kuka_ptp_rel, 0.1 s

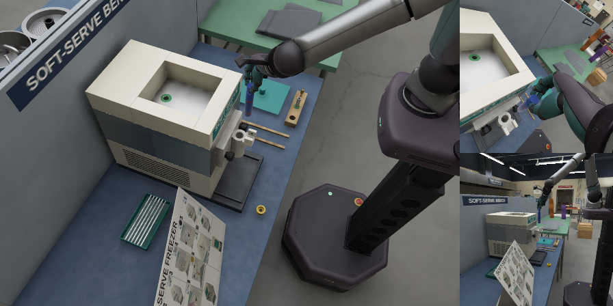R joints -46 29 -24 104 -38 47 117, 533 108 480, 14 5 -99, 46 -89 2, 15, tips 15 31 124, 24 61 126, 5 61 125, -10 43 56, -22 42 51. Torso joints 900. Base. Camera 405 802 1188, 14 -53 -83, -95 -31 4

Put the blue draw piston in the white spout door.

PTP_REL {A1 -0.37, A2 2.50, A3 0.26, A4 -2.72, A5 2.36, A6 2.41, A7 3.01}
GRIP(0.8)
